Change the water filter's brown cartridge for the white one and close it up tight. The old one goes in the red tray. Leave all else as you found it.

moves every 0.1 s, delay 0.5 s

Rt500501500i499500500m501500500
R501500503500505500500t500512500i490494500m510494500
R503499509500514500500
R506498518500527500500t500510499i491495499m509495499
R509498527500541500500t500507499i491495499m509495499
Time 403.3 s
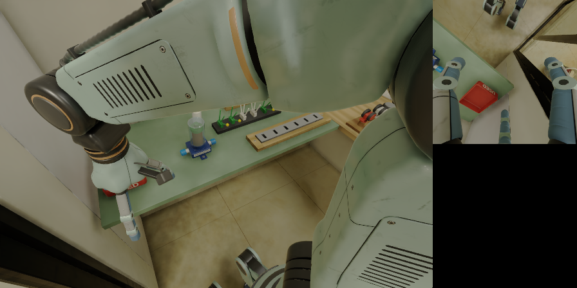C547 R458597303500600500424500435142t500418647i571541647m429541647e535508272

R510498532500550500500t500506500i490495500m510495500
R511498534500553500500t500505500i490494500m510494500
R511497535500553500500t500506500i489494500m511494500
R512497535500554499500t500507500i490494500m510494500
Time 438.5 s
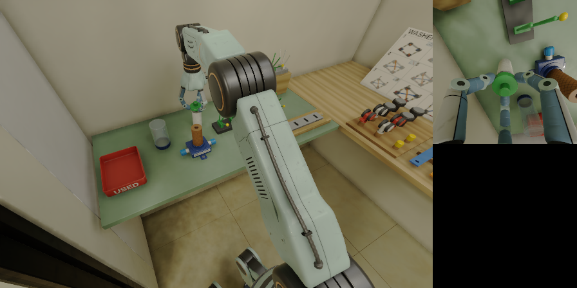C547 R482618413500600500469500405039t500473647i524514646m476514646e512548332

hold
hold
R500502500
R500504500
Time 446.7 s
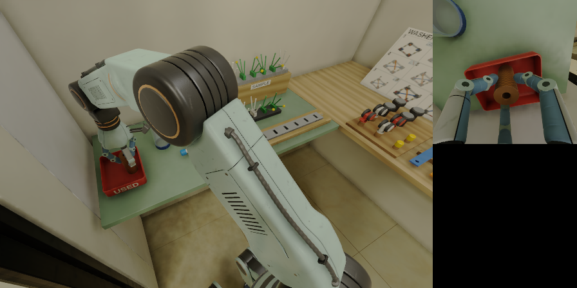C547 R427628355500600500469500405034t500477647i523513646m477513647e491536305

R500492500
R500485500
R500477500
R501469501
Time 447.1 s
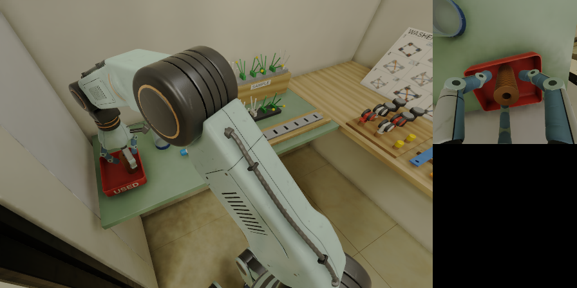C547 R427628355500600500469500405063t500461646i535520646m466520647e491536305

R504462504
R509462510
R519470521
R528481531
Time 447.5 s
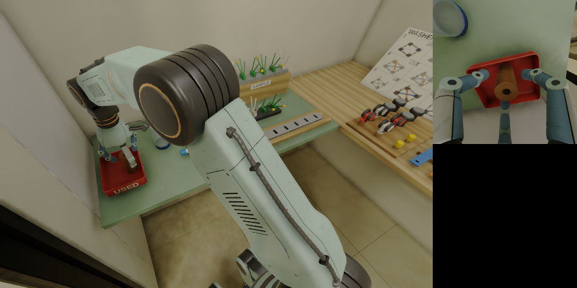C547 R427624355500600500469500405064t500460647i535520646m466520647e492534304

R534491538
R536497540
R537500541
R537501540
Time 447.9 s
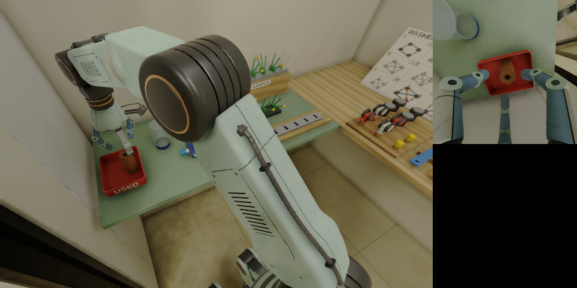C547 R430608358500600500469500405064t500460647i535520646m466520647e497531303

R538501540
R538500541
R537501541
R537501541
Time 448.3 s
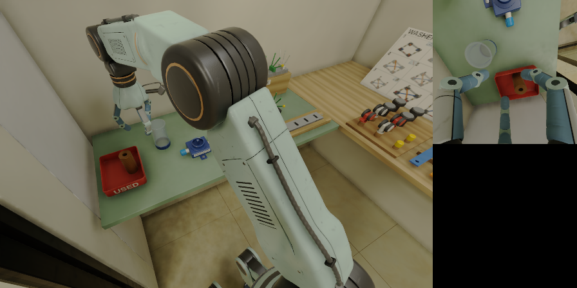C547 R446604374500600500469500405064t500460647i535520646m466520647e502532310

R537501541
R535502538
R527507530
R519512520
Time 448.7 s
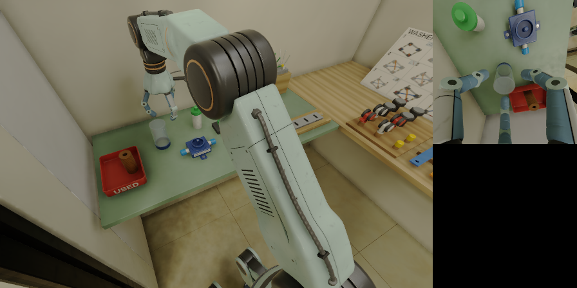C547 R462605392500600500469500405064t500460647i535520646m466520647e507537319

R509514510
R503513504
R500508501
hold
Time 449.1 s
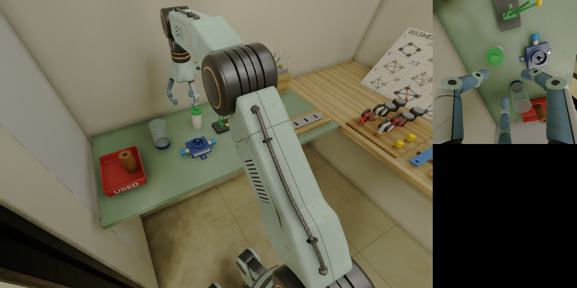C547 R478605408500600500469500405064t500460647i535520646m466520647e511546329

hold
hold
hold
R500506499
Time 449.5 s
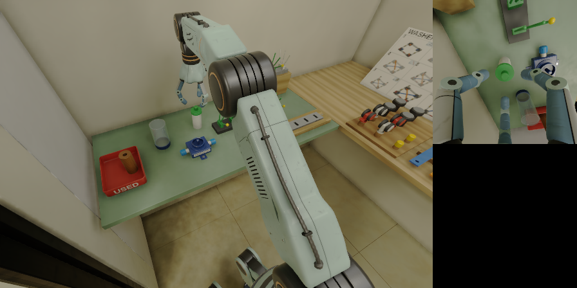C547 R482611413500600500469500405064t500460647i535520646m466520647e512548332

R499513499
R499521500
R499526500t500505500i496498500m505497500
R500528500
R500527499t500505500i496498500m505497500
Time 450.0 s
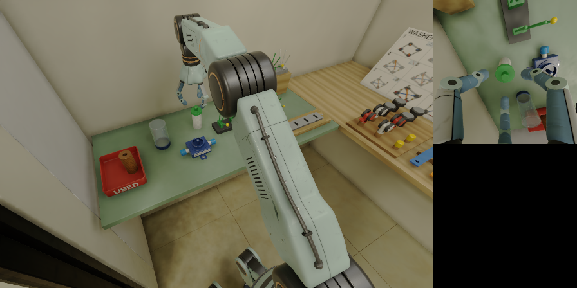C547 R482612412500600500469500405064t500460647i535520646m466520647e512548331

R500523499t500505500i496498500m505497500
R500517500t500505500i496498500m505497500
Rt500505500i496498500m505497500
R500502500t500505500i496497500m505497500
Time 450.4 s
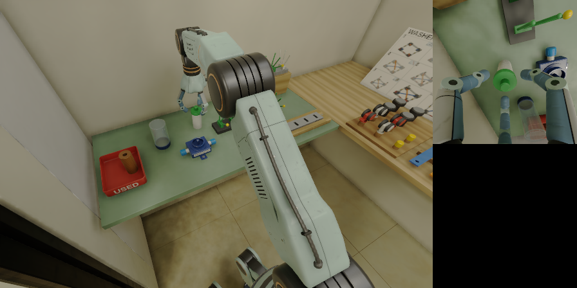C547 R481623412500600500469500405057t500464647i532519646m469518647e511549332

Rt500505500i496497500m505497500
Rt500505500i496498500m505497500
Rt500505500i496498500m505497500
Rt500505500i496498500m502498499
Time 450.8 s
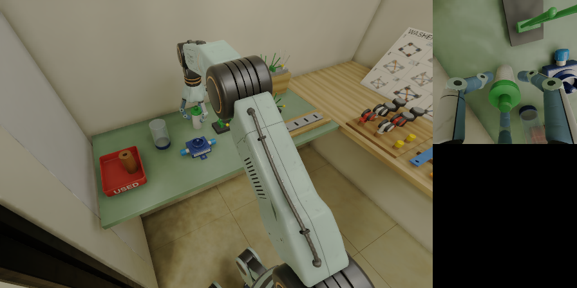C547 R481630412501600500469500405045t500470647i528517646m475515647e511551333

Rt500501500i500499500m502498499
Rt500506497i493495497m509494496
R500499500t500511495i486492493m516490492
R500493500t500514494i483491492m518490491
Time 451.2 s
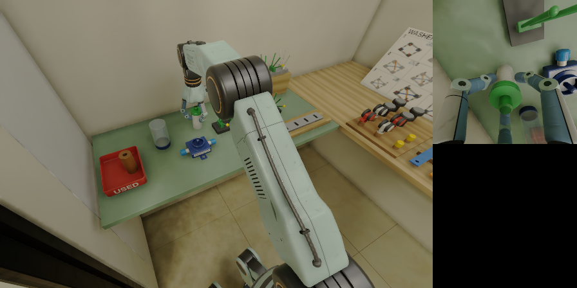C547 R481630412500600500469500405035t500475647i524514646m479512647e511551333

R500485500
R500471500t500510496i487493495m513492494
R500459500
R501450497t500511496m514491493
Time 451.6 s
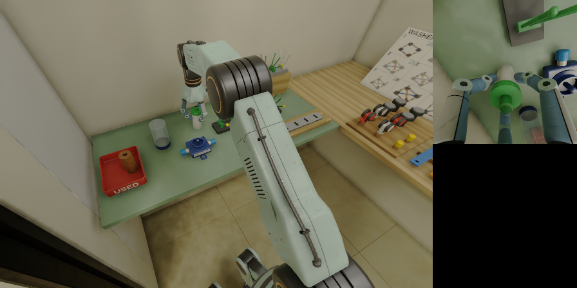C547 R481630412500600500469500405032t500476646i523513646m481511647e511551333

R501448492t500512495i484492493m516490492
R502456480t500514494i482491492m518489490
R503467466t500515493i481490491m519488489
R504481454i482490491
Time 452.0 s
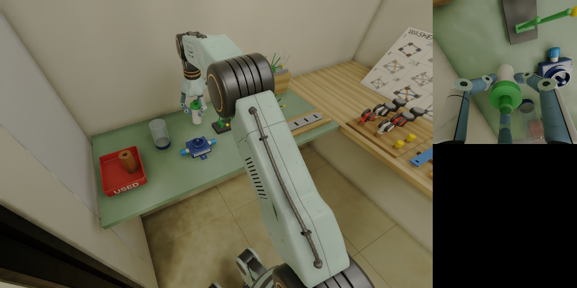C547 R481618412500600500469500405032t500477646i523513646m481512647e512548331

R505494447m519488490
R505508451
R504518460
R503525474
